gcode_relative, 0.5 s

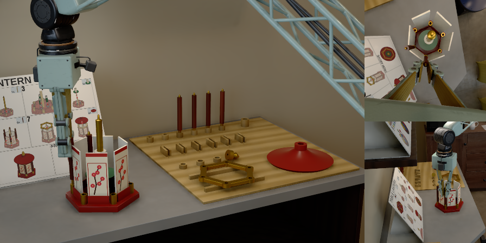R 819 500 143, 0 0 -100, -90 43 0, 14. Camera -580 852 675, 86 -41 -31, -44 -90 0

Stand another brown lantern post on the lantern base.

G91 G1 X-0.2 Y-0.2 Z-11.9 A0.0 B0.0 C0.0 S0.0
